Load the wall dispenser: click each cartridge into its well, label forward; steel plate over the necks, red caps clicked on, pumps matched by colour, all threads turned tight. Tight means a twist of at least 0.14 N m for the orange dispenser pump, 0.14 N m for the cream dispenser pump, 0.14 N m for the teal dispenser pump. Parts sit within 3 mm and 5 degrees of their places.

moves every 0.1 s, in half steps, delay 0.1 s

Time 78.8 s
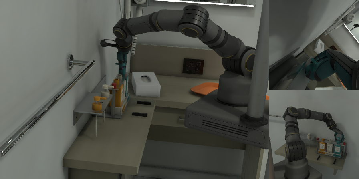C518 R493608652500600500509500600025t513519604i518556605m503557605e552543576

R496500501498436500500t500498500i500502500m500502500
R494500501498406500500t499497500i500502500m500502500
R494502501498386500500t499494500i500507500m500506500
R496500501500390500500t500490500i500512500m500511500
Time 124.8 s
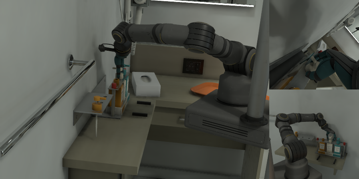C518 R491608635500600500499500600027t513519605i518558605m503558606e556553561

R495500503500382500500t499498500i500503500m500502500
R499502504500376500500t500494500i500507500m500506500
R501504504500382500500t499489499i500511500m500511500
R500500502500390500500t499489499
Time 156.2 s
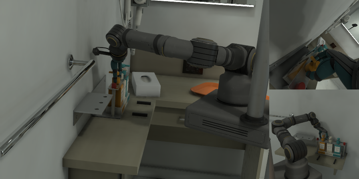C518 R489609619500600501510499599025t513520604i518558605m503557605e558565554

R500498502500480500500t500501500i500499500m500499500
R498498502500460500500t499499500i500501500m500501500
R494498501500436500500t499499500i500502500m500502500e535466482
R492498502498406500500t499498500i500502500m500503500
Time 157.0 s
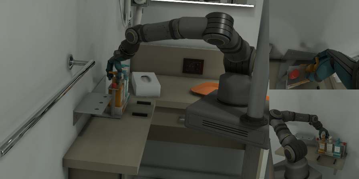C518 R488609619500600499431501573038t513514605i518564606m503564606e568546555

R503502504500374500500t500495500e528370701
R500492502500370502500t500499500
R498486500499364504500t500501500m501500500
R496486501499360504500e455512577
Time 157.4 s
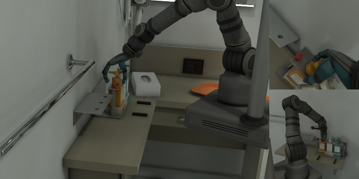C518 R488610619502600500400502504051t513507605i518571606m503571606e572522586

R498492502496358503500t500501500e429538552
R503498504498358500500e416554546
R509502502498358500500
R513502501498358498500
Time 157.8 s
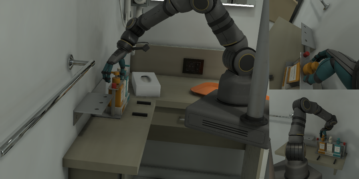C518 R488608619499600501432501426050t513508605i518571606m504571606e563526598

R513502503498358498500e425580542
R513502503497384496500e441572529
R509502502498432498500
hold
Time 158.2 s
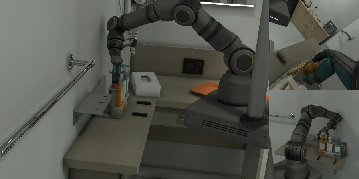C518 R490608619500600500506500400050t513508605i518571606m504571606e550538605

hold
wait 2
Rt500505500i500495500m500495500
hold
Rm500495500
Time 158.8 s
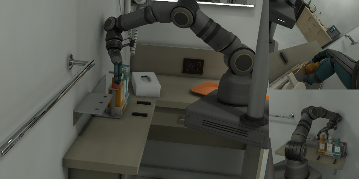C518 R490609619500600499511499401049t513508605i518570606m504570606e548540606

Rt500504500i500495500m500494500
Rt500504500i500495500m500494500
Rt500504500i500494500m500494500
Rt500504500i500494500m500494500
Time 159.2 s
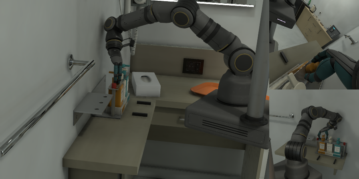C518 R490609619500600499511499401036t513514605i518563606m504562606e548540606

Rt500504500i500494500m500494500
Rt500505500i500494500m500494500
Rt500502500i500494500m500500499
Ri500498500m500497499
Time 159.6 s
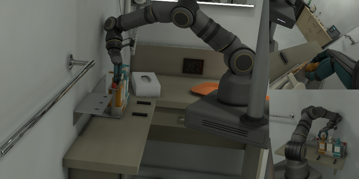C518 R490609619500600499511499401027t513517605i518557606m504557606e548540606

Rt501512498i499493498m500494498
Rt501519495i499489496m500491497
Rt501520495i499488496
R500500502500522500500t501520494i499487496m500490497
R500500500500564500500
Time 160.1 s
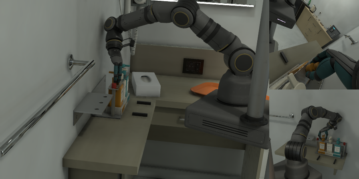C518 R490609619500600499510499401024t513519605i518555605m504557606e548540606

R498498500500602500500t502521494i499486496
R498498500500622500500t502523493i499485495m500489496e566430464
R498500502500626500500t501521494i500487495m500490496
R498500502500626500500t501523493i500485495
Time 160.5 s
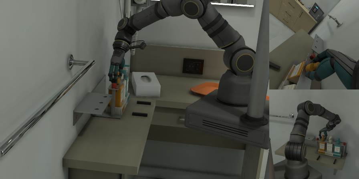C518 R490609618500600500452500412024t513519605i517555606m503556606e556531602

R499500504500626500500t501526492i500484494m501489496
R501500504500628500500t502527491i499483494e573458460
R501500504500626500500m501488496
R501502504502624498500
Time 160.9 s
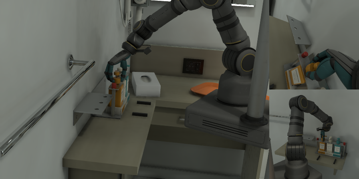C518 R490609618500600500404500472023t512519605i519554605m503557606e570522596

R501504504502622498500e513522387
R499504504502620500500
R499500504504620501500
R498498502504622501500
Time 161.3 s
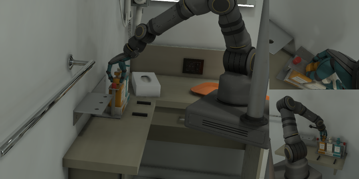C518 R489609618501600498411501545023t512520604i519554605m503557606e574524578

R498498502504618501500e459682362
R498500502504602499500
R500500502504584499500
R501500504502574500500
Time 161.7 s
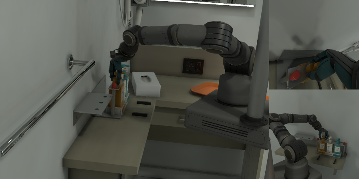C518 R489609619500600500459500591023t510520604i519554605m503557606e567552552

R501500504500570500500t507526491m501487495
R501500504500568500500
R501500504500560500500t510527491
R500500502500538500500
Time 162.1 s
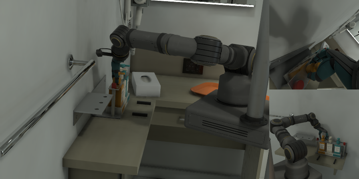C518 R489609619500600501500499600023t507520604i520553605m504557607e560563552

Rt513527491i497485494m499486494
hold
hold
hold
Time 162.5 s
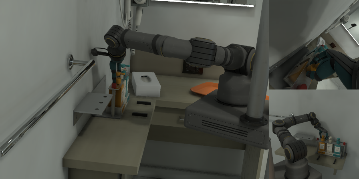C518 R488609619500600501512499599021t513521604i518551605m503557606e557565555

R502498502500500500500
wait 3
R502498502
Rt506526491i499487495
hold
hold
Rt504521494i499490496m501489496
Rt502508499i499496499m501496499
R506498499498500500500t500499500i500501500m500501500
Ri500501500
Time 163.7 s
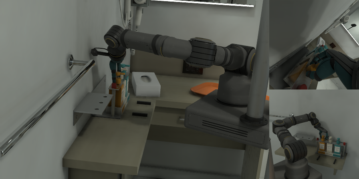C518 R488609619500600501512498599022t513520605i518551605m503557606e557565555

Rt501499500i500502500m499502500
Rt500498500i500501500m500502500
Rt500495500i499505500m500504500
R502500502498500500500t500491500i499513500m500508499
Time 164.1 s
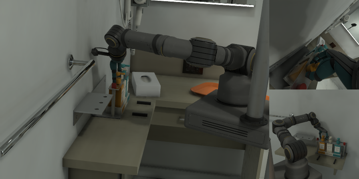C518 R489609619500600501512499599028t513518605i519555605m503560606e557565555

Rt500489500i499520499m500511499
Rt500492500i499514499m501509499
Rt500496500i500506500
Ri500499501
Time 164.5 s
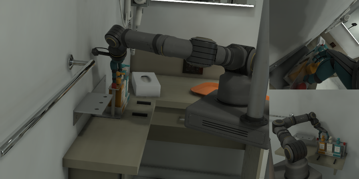C518 R489609619500600500512500599052t513507605i518573605m503571605e557564555

hold
R500498502i500499500
R500496502
R500486502
R500476502
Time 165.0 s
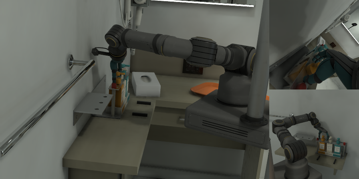C518 R489609619500600500512500599053t513507605i518572606m504572605e557564555

R500458502
R502442502
R510436500500496500500
R522436499500492500500
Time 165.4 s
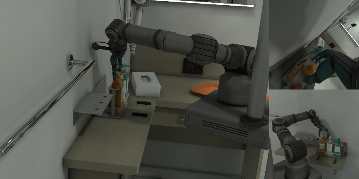C518 R489603619500600500512500599053t513507605i518572605m504572605e557561555

R552442493500482500500
R580448489500472500500e580466455
R596458488500468500500
R594468491500470498500
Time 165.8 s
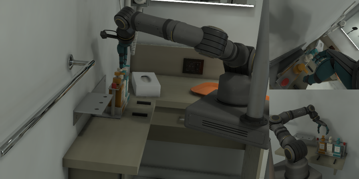C518 R496592618500600500502500600053t513507605i518572605m504572605e566555551

R574480493500478498500
R552490495500486498500
R526496499
R511498502
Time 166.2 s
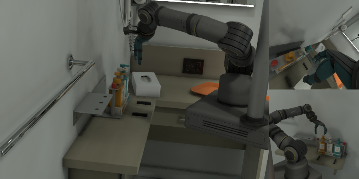C518 R511588616500600500487500599053t513507605i518572605m504572605e581551546

hold
hold
hold
hold
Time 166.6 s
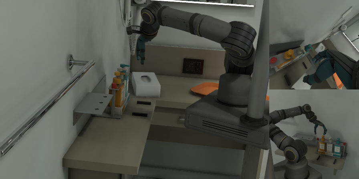C518 R512587616500600500486500599053t513507605i518572605m504572605e582550545

hold
hold
hold
hold
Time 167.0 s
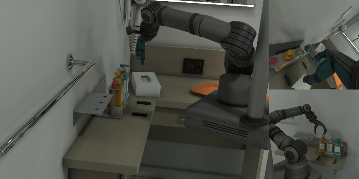C518 R512587616500600500486500599053t513507605i518572605m504572605e582550545

hold
hold
hold
hold
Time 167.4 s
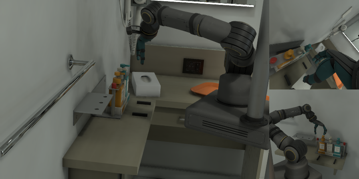C518 R512587616500600500486500599053t513507605i518572605m504572605e582550545

done
